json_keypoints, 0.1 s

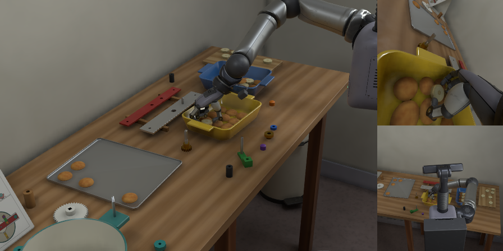R 525 56 16, 0 0 -100, 90 44 0, 22, tips 13 15 90, 14 64 92, 6 36 60, -8 34 53. Base. Camera 131 1431 822, 27 -83 -49, -95 -30 -3
{"arm": {"points": [525.1, 56.0, 136.1, 506.0, 46.6, 16.1, 544.0, 65.1, 16.1], "thumb": [13.5, 15.1, 90.3], "index": [13.8, 63.6, 91.9], "middle": [5.6, 36.4, 60.4], "ring": [-8.2, 33.8, 53.5]}, "base": [0.0, 0.0, 0.000]}

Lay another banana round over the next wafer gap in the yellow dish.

{"arm": {"points": [524.6, 55.8, 142.4, 505.4, 46.4, 22.4, 543.6, 65.0, 22.4], "thumb": [13.5, 15.3, 90.2], "index": [13.9, 64.1, 91.8], "middle": [5.6, 36.5, 61.5], "ring": [-8.2, 33.8, 54.6]}}
